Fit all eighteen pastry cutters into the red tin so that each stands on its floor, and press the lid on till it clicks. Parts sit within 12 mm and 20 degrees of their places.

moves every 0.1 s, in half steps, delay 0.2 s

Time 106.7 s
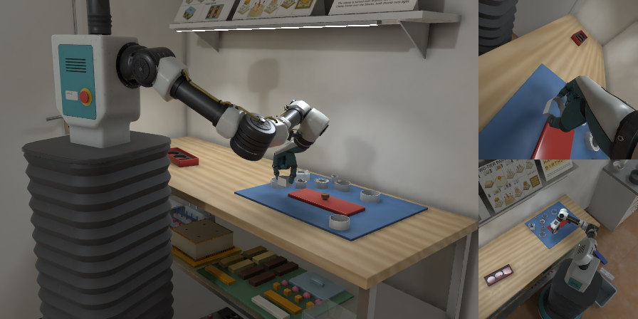C514 R543605612499600500446500584026t515518624i515574625m507544567r490541560l479540554e508559534

R554498590500588498500
R544508576501574496500
R529516556501554496500
R513514529500528498500
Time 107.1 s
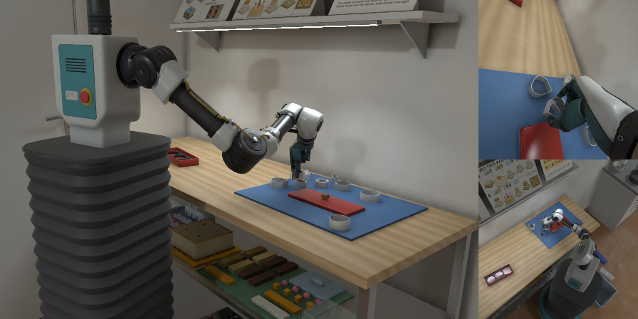C514 R555606631499600500506500600026t515518624i515574625m507544567r490541560l479540554e502572551

R505504509500510498500
hold
hold
R496496501500500498500
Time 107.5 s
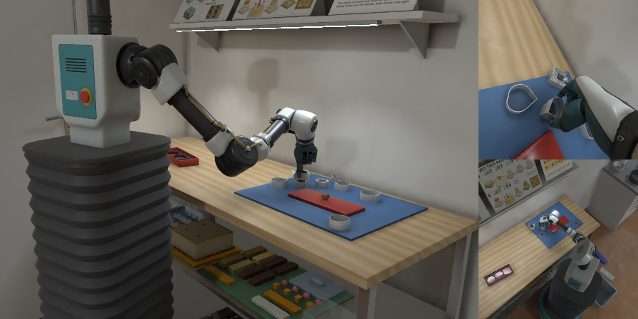C514 R558608636499600500524500597026t515518624i515574625m507544567r490541560l479540554e499575557

hold
hold
R498502500
R498508502
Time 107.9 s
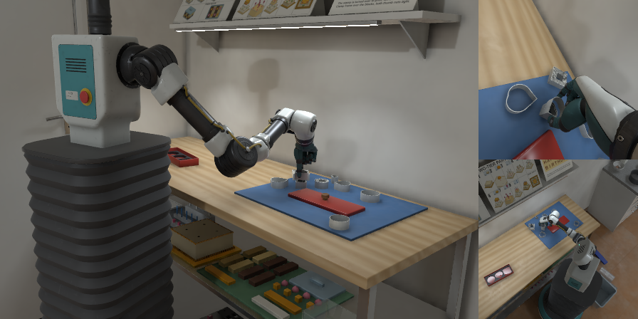C514 R558608636500600500524500597026t515518624i515574625m507544567r490541560l479540554e499575557

R498514502
R498516502
R498520500
R498522500
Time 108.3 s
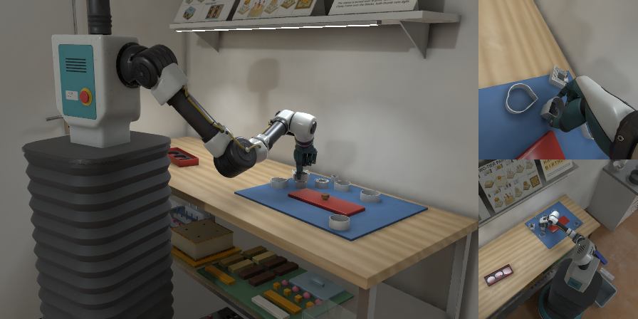C514 R558611637500600500524500597026t515518624i515574625m507544567r490541560l479540554e498576557

R498522500
R496520499
R496510499
hold
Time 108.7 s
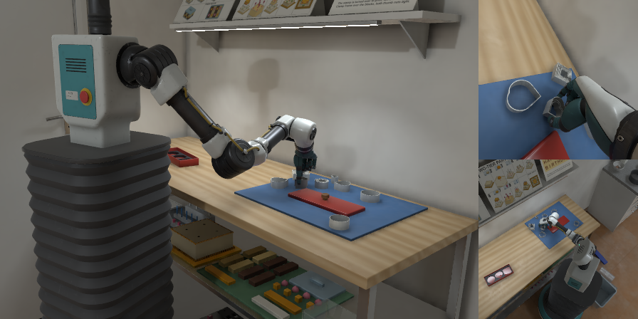C514 R558617637500600500524500597026t515518624i515574625m507544567r490541560l479540554e497577558

hold
Rt500505500i500496500r500500499
Rt500502500i500498500
Rt500499500i500501500r500500501
Rt500497500i500503500r500500501
Rt500495500i500504500
Rt500496500
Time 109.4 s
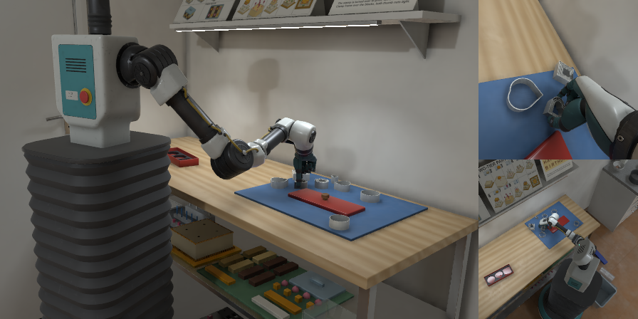C514 R558617637500600500524500597029t515516625i515576625m507544567r490541560l479540554e496577558

Rt500498500i500503500m500500503r500500502l500500502
Rm500500505
R498492500m500500506r500500503
R498476500l500500502
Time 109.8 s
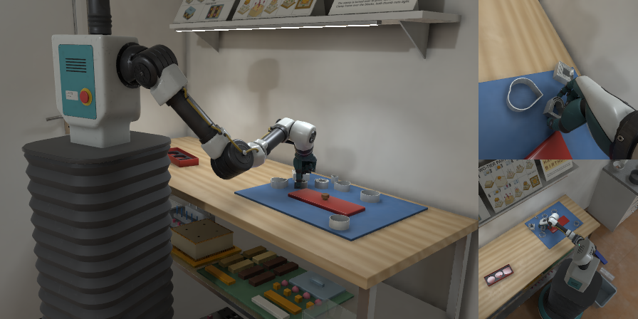C514 R558617637500600500524500597034t515513625i514580626m507544569r490541562l478540555e496577558

R502458500500502500500t500496500i500505500m500500503r500500502
R523452498500514500500r500500502l500500502
R548458492500532500500
R581472487500554500500r500500502l500500501
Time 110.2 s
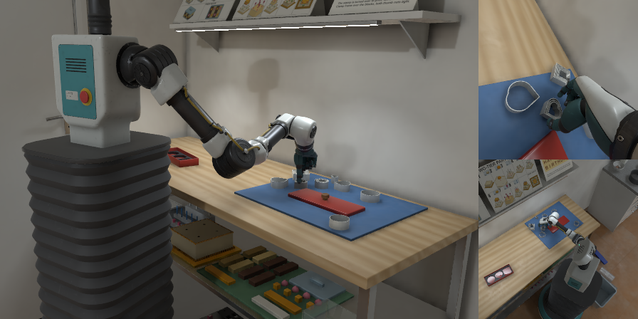C514 R560611636500600500528500596038t515510625i514584626m507543574r490541564l478540557e498575558

R608488486500570500500r500499501
R618494486500576500500r500499501l500499501
R616498487498576498500
R595508488498562498500
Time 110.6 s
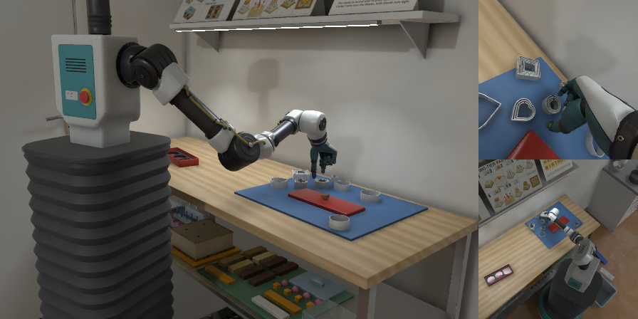C514 R581608634499600501567500574040t515509625i514585626m507544574r490540566l478540558e502571568

R566518493498544498500l501500501
R534514494498526498500
hold
hold
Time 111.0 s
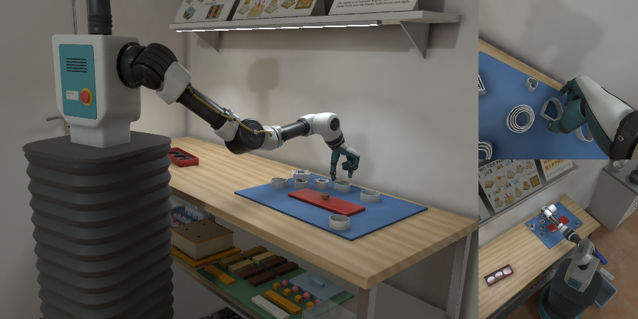C514 R596611632499600500588501547040t515509625i514585626m507544574r490540566l479539559e505564581

R496496499
hold
R498502502500500498500
R496510499
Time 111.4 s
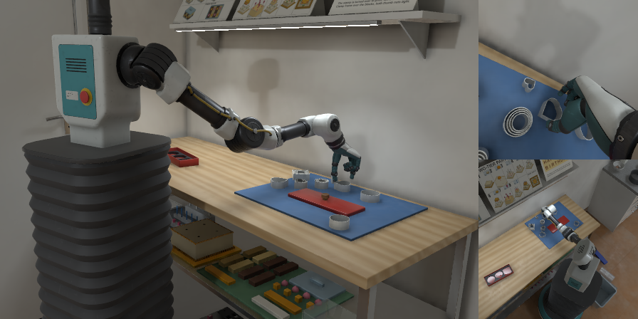C514 R597611632500600500589500546040t515509625i514585626m507544574r490540566l479539560e505564581

R496520497
R496524497
R496518499t500504500i500496500
R496508499
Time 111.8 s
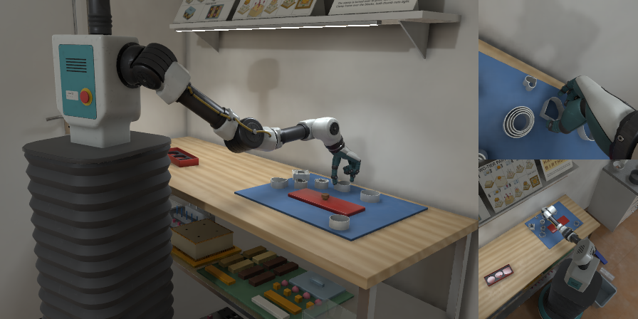C514 R597615632500600500589500546040t515509625i514585626m507544574r490540566l479539560e504564582

Ri500496500
Rt500503500i500495500
Rt500503500
Rt500503500
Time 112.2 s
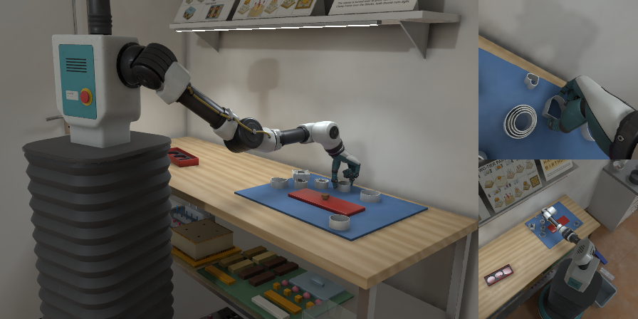C514 R597617632500600500589500546034t515513625i514580626m507544574r490540566l479539560e504564582

Rt501501500i501498500
Rt500505499i501494499m500500498r500501498l500500498
R496488499m500500497r500500497
R496476499t500506499i500493499m500500497l500500497
R496464497m500500497r500500497
R498454500m500500497r500500497l500500498
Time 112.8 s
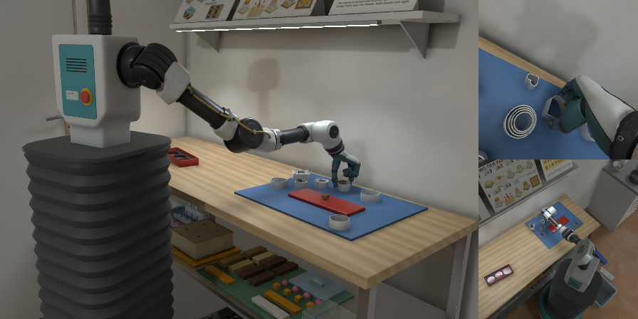C514 R597615632500600500589500546031t515514624i515577625m507544572r490540564l479539558e504565582

R484454501500492500500i501494500m500500497l500501498
R461456505500478500500m500500497r500501498l500501498
R428470506500458500500
R399484511500438500500
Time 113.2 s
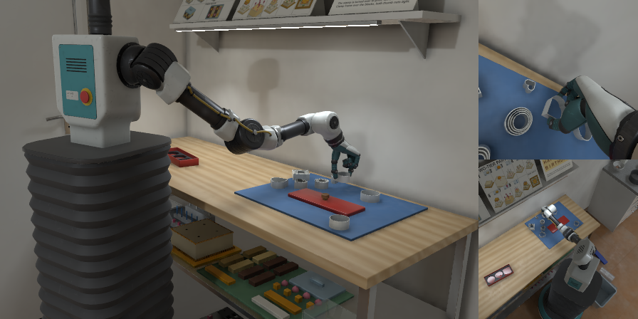C514 R593607632501600500585500552031t515514624i515577625m507544568r490540561l478540555e504566577

R380494514500426502500r499501499l500500499
R373496517500422502500
R386504515500430502500
R411516513502444502500
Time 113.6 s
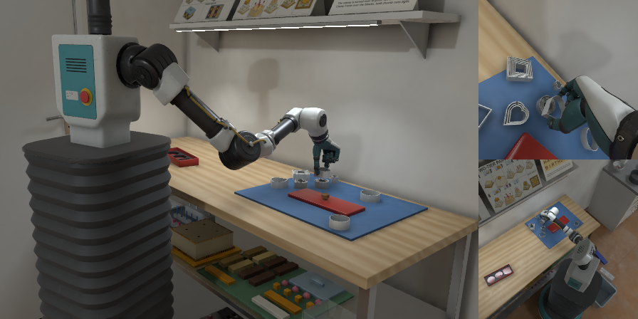C514 R571605635501600500551500586031t515514624i515577626m507544567r490542559l478541554e501573562

R444518509502464502500
R473510504500482502500
hold
hold
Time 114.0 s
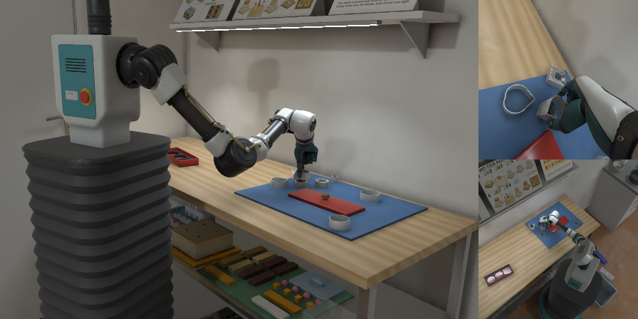C514 R558609637501600500525500597031t515514624i515577626m507544567r490542559l478541554e498575557

R496500501502502502500
R495504503
R496512501
R498516500
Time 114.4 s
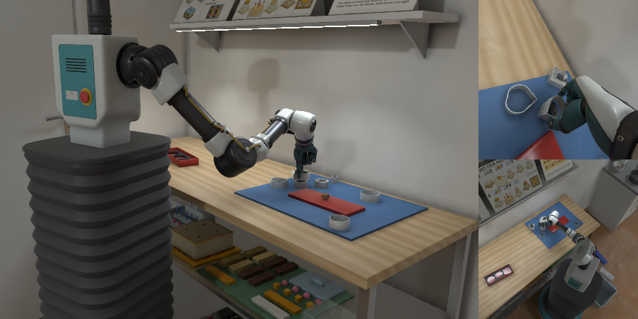C514 R558609637500600500526500597031t515514624i515577626m507544567r490542559l478541554e498576558

R498522500
R498524500
R496522499
R496518499
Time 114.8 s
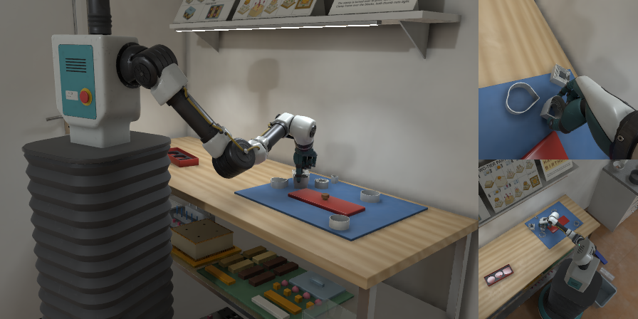C514 R558614637499600500526500597031t515514624i515577626m507544567r490542559l478541554e497577558

R498510500
hold
hold
Rt501506500m500501499
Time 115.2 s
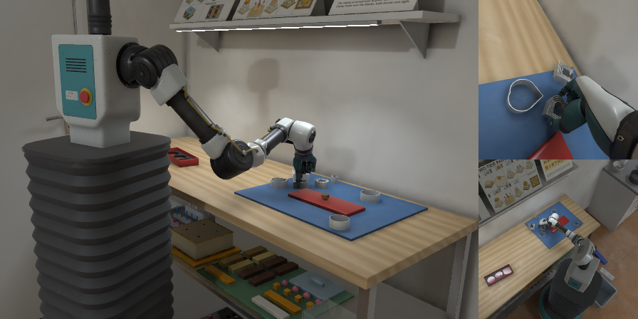C514 R558617637500600500526500597031t515514624i515577626m507544567r490542559l478541554e496577559

hold
Rt501503500i500497500
Rt499500500i500501500m500499501
Rt500498500i500502500
Rt499496500i500504500
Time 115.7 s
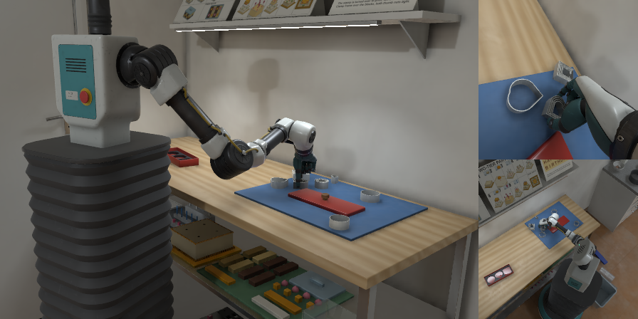C514 R558617637500600500526500597033t515513624i515578626m507544567r490542559l478541554e496577559

Rt500495500i500504500
Rt500497500i500505500m500500501r500500501l500500501
Rt500499500i500503500m500500504r500500502l500500502
Rt500501500m500500505r500501503
R496484501m500500505r500501503
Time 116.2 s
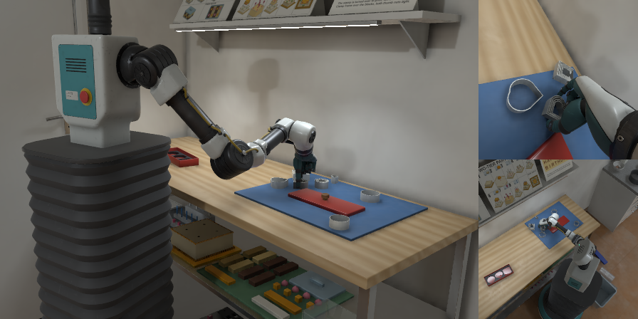C514 R558617637500600500526500597039t515509624i515583626m507543568r490542560l478540555e496577559

R496466501r500500502l500500502
R494452501500492498500t500496500i500505500m500500502r500500502
R486452502500476498500
R473464502500456500500t500496500r500499501l501500501
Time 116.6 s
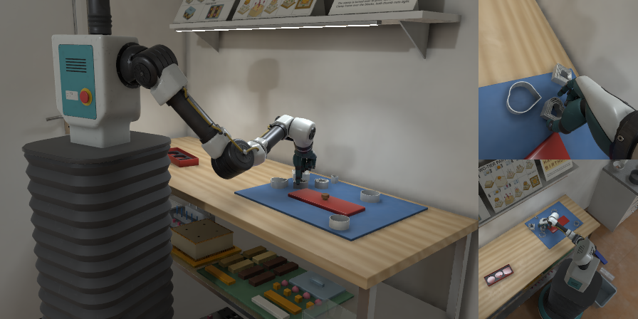C514 R558612637500600500524500597039t515509624i515585626m507543573r490542563l478540557e497576558

R461482503500436500500r500499501l501500501
R455494504500422500500
R452496506500418502500r500499501l500499501
R450496508500416502500
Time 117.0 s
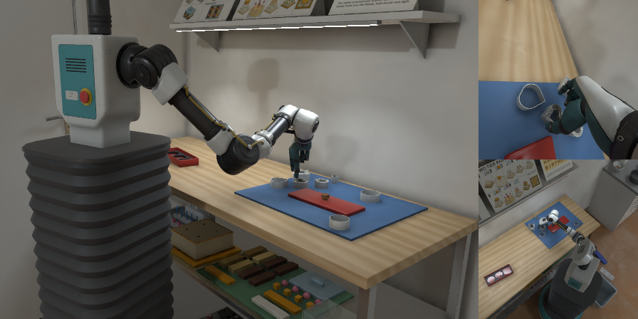C514 R550608638501600500475500597045t515505624i515588626m507543574r490541565l478540558e501573560

R450496508500418500500r500499501
R456504507500426500500l501500501
R465516504498442500500l501500501
R476518500498464502500
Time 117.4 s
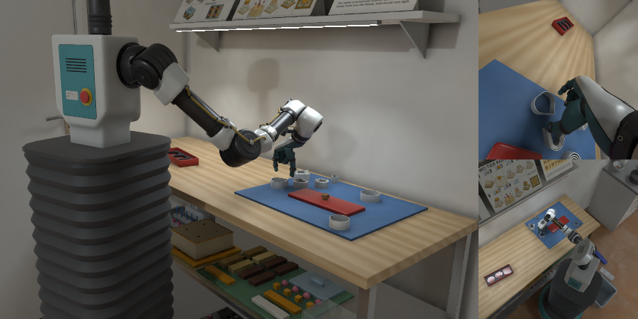C514 R542608639501600501432500573046t515505624i515588626m507543574r490540566l478539559e502571572

R488508500500484502500
R496498499500496500500
hold
hold
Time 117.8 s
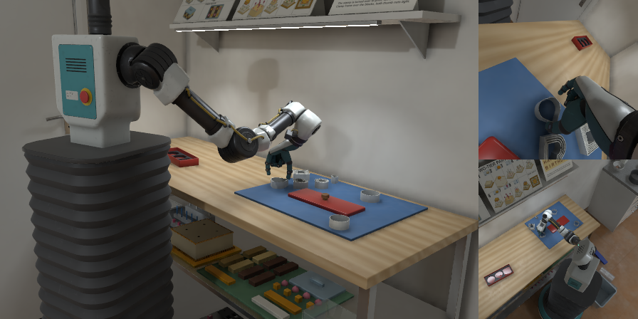C514 R539611639500600500420500561046t515505624i515588626m507543574r490540566l479539560e500571577

R496506499500498500500
R496516499
R498524500
R498524500t500505500i500497500
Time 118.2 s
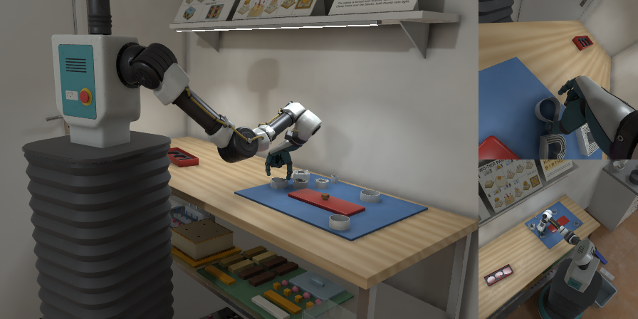C514 R539613639500600500420500560046t515505624i515588626m507543574r490540566l479539560e500571577

R496514499
R496504499i500497500
Rt500504500i500496500
Rt500504500
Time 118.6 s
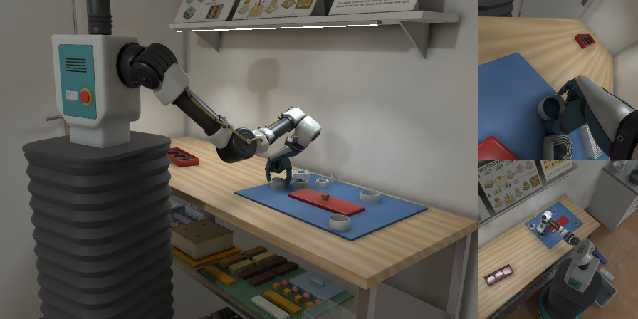C514 R539617639500600500420500560040t515510624i515586626m507543574r490540566l479539560e499571578

Ri500496500
Rt500501500i500499500
Rt500504500i500495500m500500498r500500498l500500498
R498494500m500500497r500500497
R498482500t501505500i501494500m500500497l500500497
R496470499t501506500m500500497r500500497
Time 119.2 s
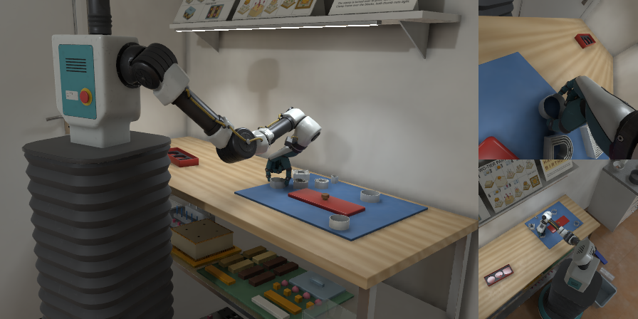C514 R539617639500600500420500560036t515512624i515583626m507543573r490540565l479539559e499571578

R496458499m500500497r500500497l501501498
R498454498500502500500m500500497l501501498
R503456496500518500500m500500497r500501498l500501498
R507464497500536500500
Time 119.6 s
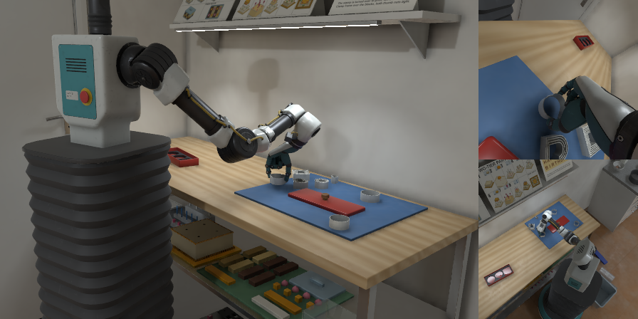C514 R539611639500600500420500560036t515512625i516582626m507543569r490540561l479540556e501570577

R511478496500558500500
R517490495500576500500
R519496495500584500500
R517496495500584500500
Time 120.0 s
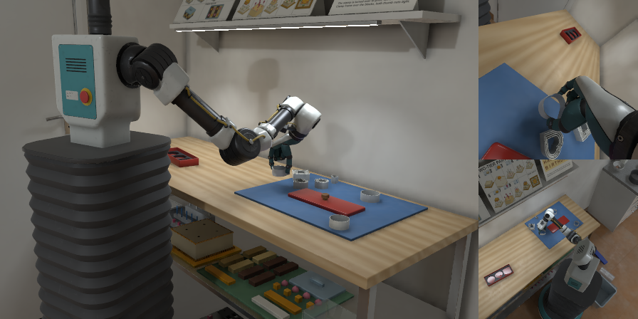C514 R541605639500600500443500582035t515512625i516582626m507543567r490541560l478541554e501572565

R517498497502584500500
R519498495502586498500
R519498497500588498500
R517498497500586500500
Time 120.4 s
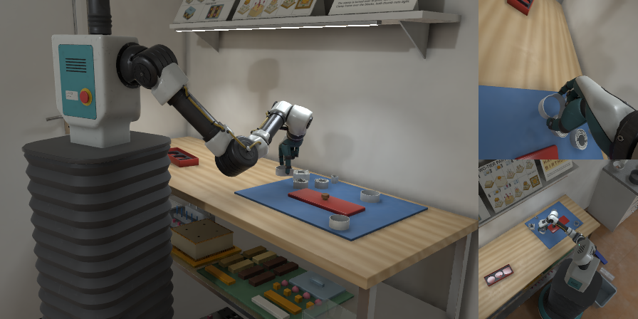C514 R546605638500600500500500600035t515512625i516582626m507543567r490541560l478541554e497576554

R519498497500586500500
R519498495498586500500
R519498497498588500500
R519498497498586498500
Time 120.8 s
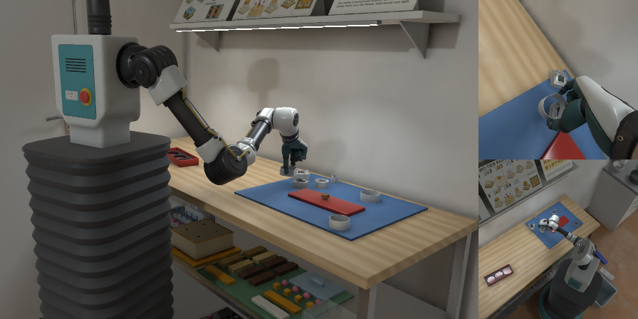C514 R550605637499600501558500581035t515512625i516582626m507543567r490541560l478541554e488583559

R519498497498586498500
R519498495498586500500
R519498495498588500500
R517500497498584500500
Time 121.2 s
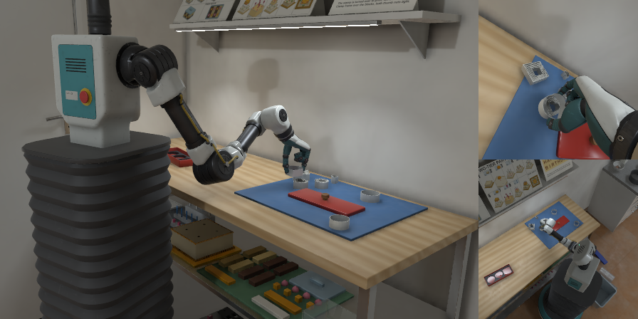C514 R555605636500600501595500533035t515512625i516582626m507543567r490541560l478541554e481586573

R513508498498570500500
R509516497498550502500
R502514498498528502500
hold
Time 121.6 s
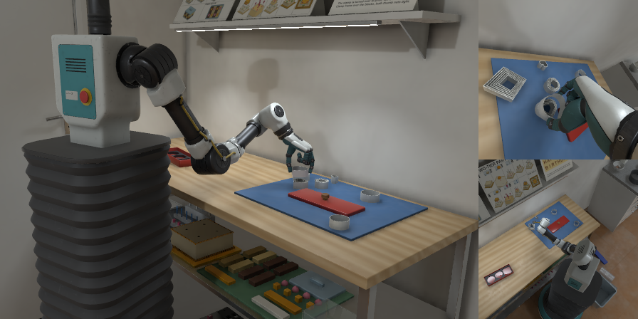C514 R558607636500600501598500479035t515512625i516582626m507543567r490541560l478541554e480582586

hold
hold
hold
R496502499500498500500
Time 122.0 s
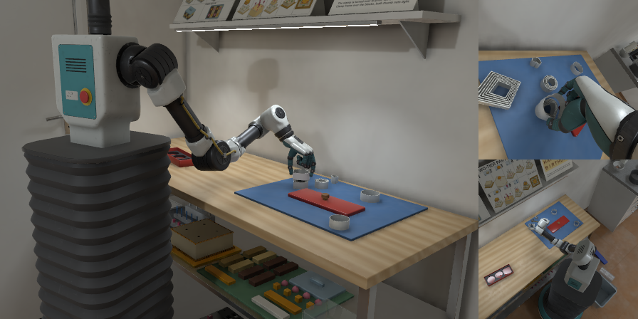C514 R559608635500600500596500471035t515512625i516582626m507543567r490541560l478541554e480582587

R496506497500496500500
R496512497
R498514498
R498522500
R498524500
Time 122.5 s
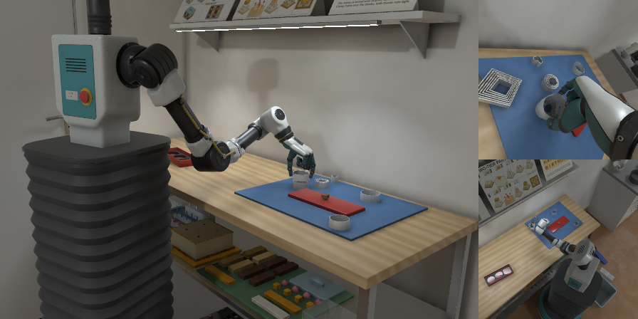C514 R559611635500600500596500473035t515512625i516582626m507543567r490541560l478541554e480583586

R496522499
R496518499
R498508500
R498500500
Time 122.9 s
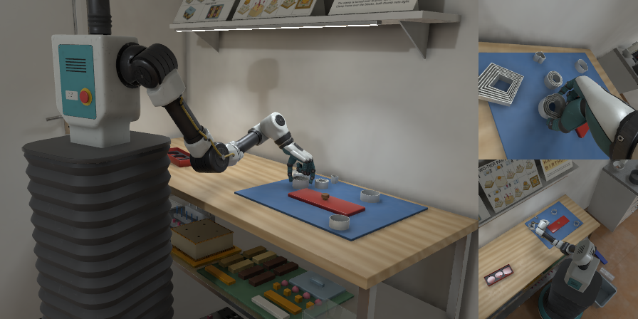C514 R559616635500600500596500473035t515512625i516582626m507543567r490541560l478541554e479583586

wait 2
Rt501503500i500497500
Rt500499500i500499500
Rt500498500i500502500
Rt500496500i500504500
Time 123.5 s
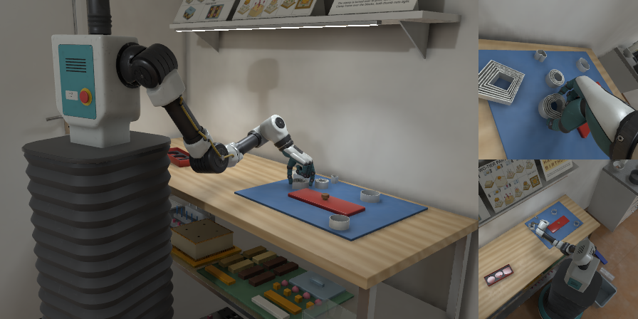C514 R559617635500600500596500473036t516512625i515582626m507543567r490541560l478541554e478583585

Rt500497500
Rt500497500i500502500m500500501r500500501l500500501
R498486500m500500504r500500502l500500502
R498466500m500500506r500501503
R501452484r500501503
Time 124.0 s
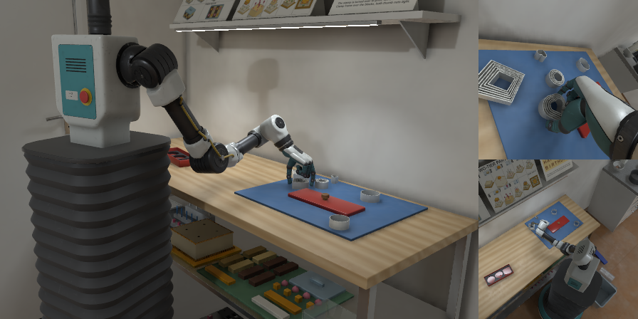C514 R559617635500600500596500473042t516508625i515586626m507543568r490541561l478541555e479583586

R503452456500502498500m500500504r500500502l500500502
R510466417500508500500r500500502
R516482381500518500500
R520492359500526500500r500500502
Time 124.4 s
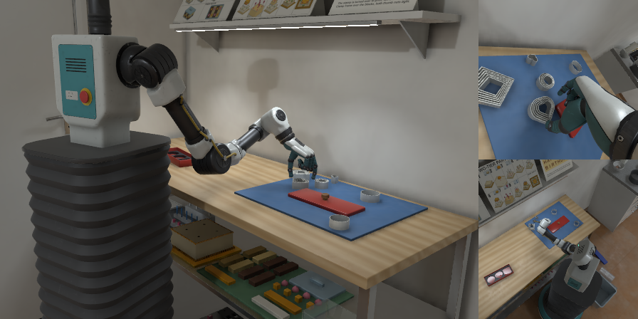C514 R560608626500600500596500471042t516507625i515586626m507543574r490541564l478541557e482584578

R521496355500534500500r500499501l501499501
R520496357500544500500r500499501
R520496357498554502500r500499501
R521496355498564502500l500499501
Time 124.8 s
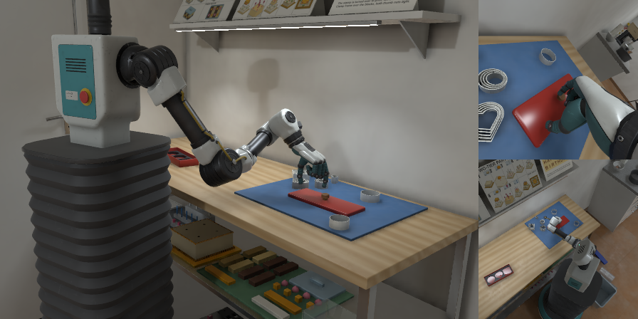C514 R565608597501600501586500449043t515507625i515586626m507543574r490541565l478540559e491581551

R523496356500572500500
R523496356500580500500
R520494359500588500500
R517500377500582502500
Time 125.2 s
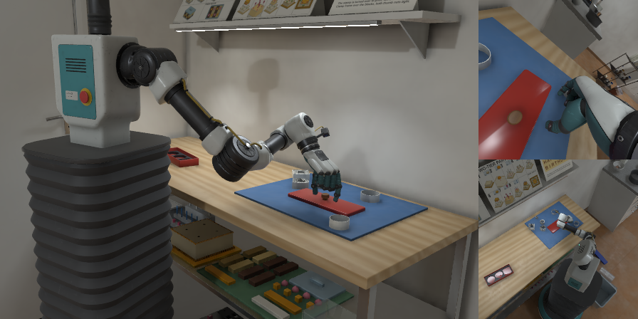C514 R570608567500600501550500414043t515507625i515586626m507543574r490540566l478539559e501565529

R512512407498566502500
R505518444500544502500
R500510478500520500500
hold
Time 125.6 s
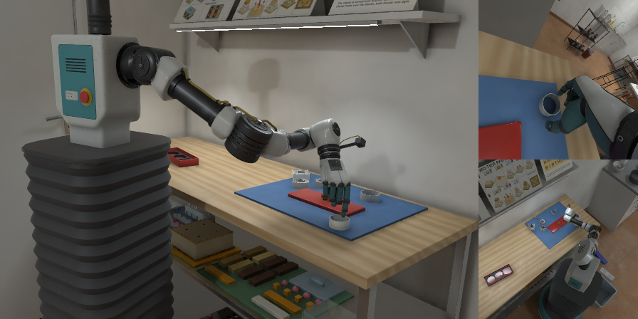C514 R573611546500600500505500400043t515507625i515586626m507543574r490540566l478539559e507555524

hold
R498506502
R498516500
R498524500
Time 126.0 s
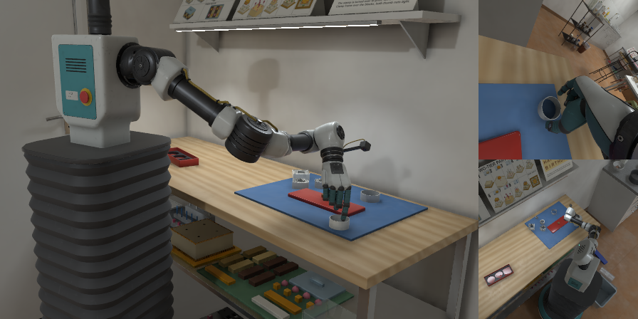C514 R574612546500600500503500400043t515507625i515586626m507543574r490540566l478539559e506555524

R498524500t500503500i500497500
R498514502
R498504502t500503500
Rt500503500i500497500
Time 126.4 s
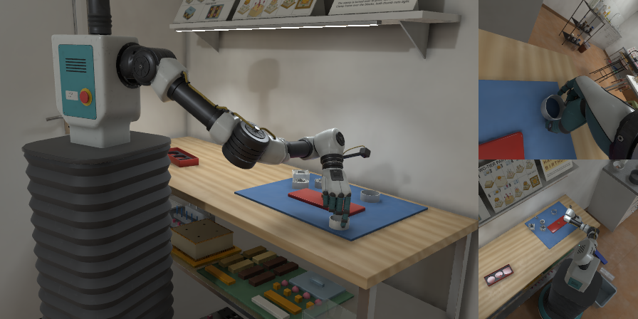C514 R574617546500600500503500400040t515509625i515584626m507543574r490540566l478539559e505560527

Rt500503500i500497500
Rt499503500i499497500
Rt500503500i500497500
Rt500502500
R496494499t500505499i500495499m500500497r500500497l501501498
R496484499i500495499
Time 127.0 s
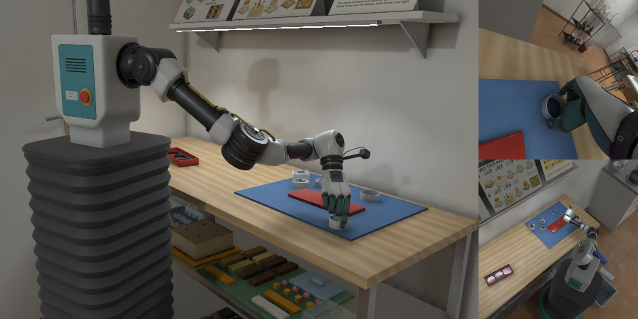C514 R574617546500600500503500400035t515512625i515581626m507543574r490540566l478539559e504560527

R498470500t500506499i500494499m500500497r500500497l501500497
R498458502t500506500i501494500m500500497r500500497l500500498
R499452506500498500500m500500497r500500497l500500498
R499456528500484500500m500500497l500500498
